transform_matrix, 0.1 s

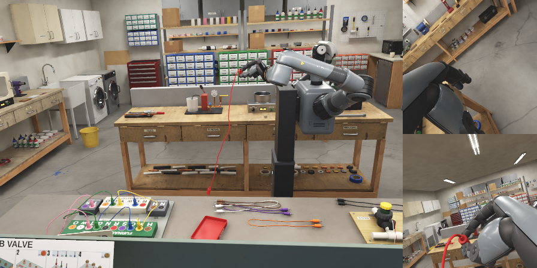R -342 -400 654, -80 46 -39, 27 85 46, 0, tips 15 35 123, 24 58 124, 6 45 63, -14 43 57. L 332 635 359, 0 0 -100, -100 0 0, 96, tips 17 13 122, 29 -106 123, 6 -107 125, -18 -107 121. Base. Camera -338 -1757 868, -13 93 -33, 99 12 -5
right matrix: -0.544 0.265 -0.796 -0.342 -0.263 0.847 0.462 -0.400 0.797 0.460 -0.391 0.654; gripper: 0.000; thumb: 0.015 0.035 0.123; index: 0.024 0.058 0.124; middle: 0.006 0.045 0.063; ring: -0.014 0.043 0.057
left matrix: 0.000 -1.000 0.000 0.332 -1.000 0.000 0.000 0.635 0.000 0.000 -1.000 0.359; gripper: 0.096; thumb: 0.017 0.013 0.122; index: 0.029 -0.106 0.123; middle: 0.006 -0.107 0.125; ring: -0.018 -0.107 0.121
base: 0.000 0.000 0.000

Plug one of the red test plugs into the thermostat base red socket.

right matrix: -0.545 0.264 -0.796 -0.342 -0.261 0.848 0.461 -0.400 0.797 0.459 -0.393 0.653; thumb: 0.021 0.052 0.117; index: 0.023 0.041 0.117; middle: 0.006 0.045 0.064; ring: -0.013 0.042 0.057
